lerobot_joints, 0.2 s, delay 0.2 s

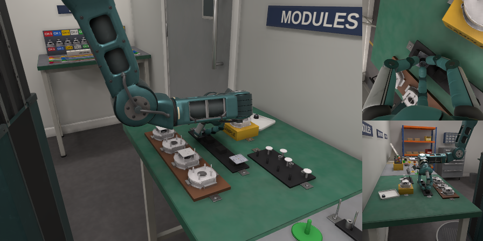R joints -9 8 80 73 -95 85, 372 235 30, -13 54 -83, 22 -81 -55, 18, tips 0 -17 151, 15 9 151, -15 9 151. Torso joints 749. Base. Camera 173 -533 429, 15 90 -42, 98 -17 -2
{"j1.pos": -9.1, "j2.pos": 7.9, "j3.pos": 79.6, "j4.pos": 73.2, "j5.pos": -94.6, "j6.pos": 85.3, "grip.pos": 12, "thumb_x.pos": 0.0, "thumb_y.pos": -17.3, "thumb_z.pos": 151.3, "index_x.pos": 15.1, "index_y.pos": 8.7, "index_z.pos": 151.2, "middle_x.pos": -14.8, "middle_y.pos": 8.5, "middle_z.pos": 151.3, "t1.pos": 749.1, "forward.pos": 0.0, "left.pos": 0.0, "turn_left.pos": 0.0}

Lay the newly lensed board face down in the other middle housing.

{"j1.pos": -8.8, "j2.pos": 7.9, "j3.pos": 80.3, "j4.pos": 73.2, "j5.pos": -95.0, "j6.pos": 85.8, "grip.pos": 15, "thumb_x.pos": 0.0, "thumb_y.pos": -19.4, "thumb_z.pos": 152.2, "index_x.pos": 16.1, "index_y.pos": 9.7, "index_z.pos": 152.2, "middle_x.pos": -16.8, "middle_y.pos": 9.5, "middle_z.pos": 152.3, "t1.pos": 749.2, "forward.pos": 0.0, "left.pos": 0.0, "turn_left.pos": 0.0}
